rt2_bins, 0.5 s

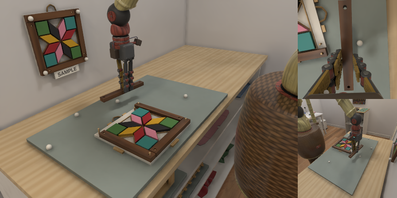R 650 102 103, 1 0 -100, 100 -8 1, 24. Base. Camera 17 668 477, 59 -66 -46, -76 -65 -4

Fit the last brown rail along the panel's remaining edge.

0 74 202 125 127 128 153 255 128 128 128
